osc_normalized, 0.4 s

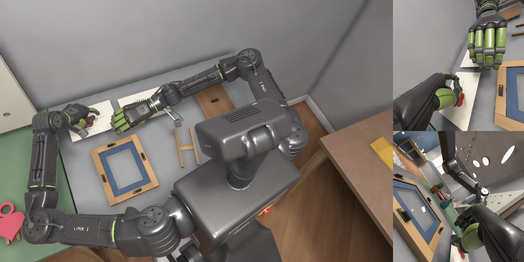R 464 114 876, 26 63 -73, -18 77 61, 22, tips 15 29 123, 21 64 125, 4 67 125, -12 68 121, -28 70 109. L 552 210 872, 3 -5 -100, -56 83 -6, 0, tips 33 -78 95, 29 -109 122, 5 -40 64, -10 -38 58, -22 -37 55. Base. Camera -121 298 1908, 36 -34 -87, -58 -81 8

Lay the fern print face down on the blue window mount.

[0.015, -0.209, 0.022, -0.147, -0.335, 0.631, 0.46, 0.000, 0.000, 0.000, 0.000, 0.000, 0.000, 0.000, 0.000, 0.000, 0.000, 0.000, 0.000, 0.000, 0.000, 0.000, 0.189, -0.555, -0.090, 0.016, -0.007, 0.001, 1.00, 0.000, 0.000, 0.000, 0.000, 0.000, 0.000, 0.000, 0.000, 0.000, 0.000, 0.000, 0.000, 0.000, 0.000, 0.000, 0.000, 0.000, 0.000]
